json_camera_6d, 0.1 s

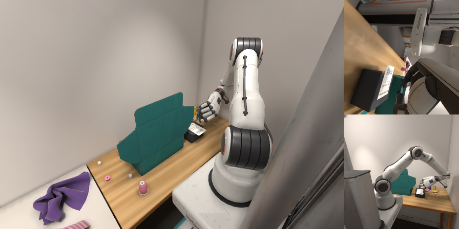R 154 20 969, -82 48 32, 0 57 -82, 9, tips 24 44 154, 25 86 157, 9 64 91, -14 60 81, -31 59 73. Base. Camera 675, -1 -85 -53
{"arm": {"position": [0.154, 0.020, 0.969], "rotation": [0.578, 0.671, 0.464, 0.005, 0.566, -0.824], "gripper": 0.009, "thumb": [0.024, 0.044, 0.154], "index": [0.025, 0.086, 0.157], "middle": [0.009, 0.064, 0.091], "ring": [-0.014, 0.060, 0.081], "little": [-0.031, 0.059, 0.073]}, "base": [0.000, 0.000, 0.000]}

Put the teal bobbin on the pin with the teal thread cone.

{"arm": {"position": [0.122, 0.005, 1.008], "rotation": [0.595, 0.672, 0.441, -0.003, 0.550, -0.835], "gripper": 0.000, "thumb": [0.024, 0.050, 0.152], "index": [0.026, 0.080, 0.154], "middle": [0.009, 0.064, 0.089], "ring": [-0.014, 0.060, 0.081], "little": [-0.031, 0.059, 0.073]}, "base": [0.000, 0.000, 0.000]}
